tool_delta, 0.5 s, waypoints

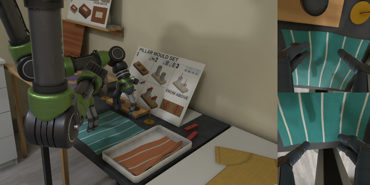R -187 531 925, 2 100 -1, 71 -2 -71, 59, tips 0 -39 146, 12 38 146, -12 38 146. L -41 530 1071, -2 100 1, 71 2 -70, 60, tips 0 39 145, 12 -38 147, -12 -37 147. Base. Camera 1394, 2 39 92, 100 -5 0

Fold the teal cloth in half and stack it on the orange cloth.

R500500525500500500489t500505500i500496500m500497500 L504500526500500500489t500495499i500504499m500504500 B500500500
